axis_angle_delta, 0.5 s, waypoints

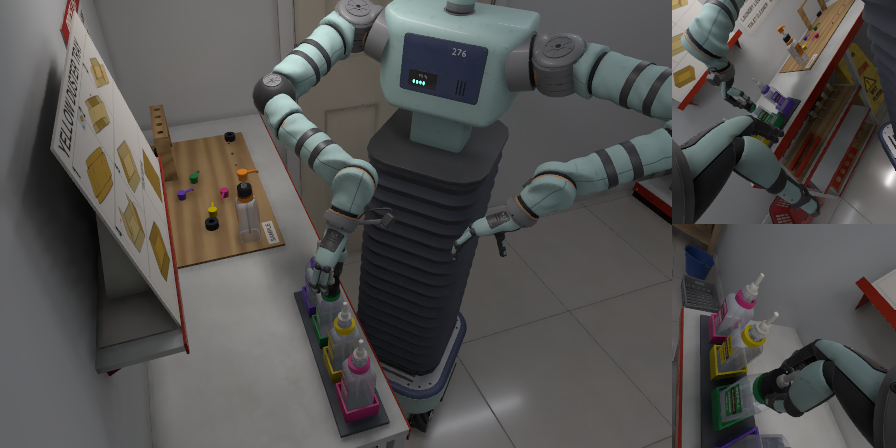R 546 -23 169, 0 0 -100, 99 -11 0, 26, tips 12 20 104, 16 59 106, 3 58 105. L 337 211 182, 0 0 -100, -50 87 0, 81, tips 13 10 103, 18 -89 104, 3 -90 105. Base. Camera 1122 280 879, -68 -35 -65, -47 89 1

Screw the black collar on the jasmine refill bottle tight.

right position: 0.0 0.1 0.0; rotation: -0.02 0.00 -1.00 13.6; gripper: 1.2; thumb: 0.4 2.9 -1.1; index: 0.0 -2.2 -0.7; middle: 0.1 -0.8 -0.3
left position: 0.0 0.0 0.0; rotation: 0.97 -0.15 -0.19 0.3
base: 0.0 0.0 0.0
